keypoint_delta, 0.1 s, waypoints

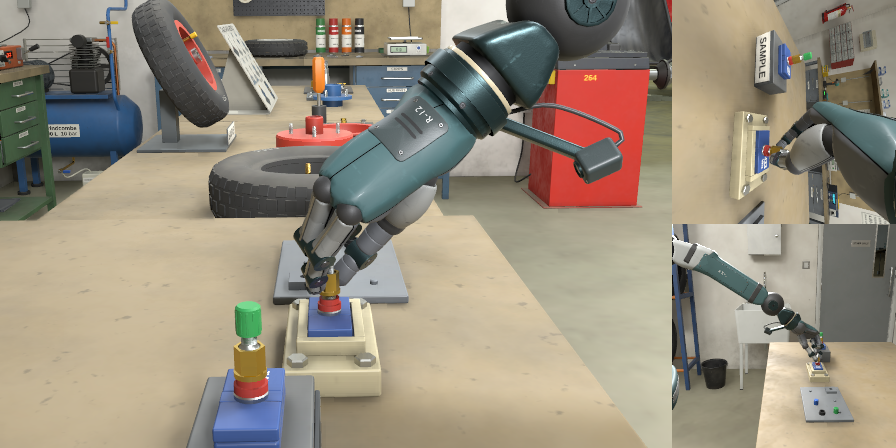R -5 175 508, -37 84 40, -74 -1 -67, 1, tips 15 36 124, 16 59 125, 7 45 63. Camera 240, 0 26 96, 100 1 0

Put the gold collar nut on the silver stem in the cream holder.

R475489515547524466549524478t501509497i501492497m500500500
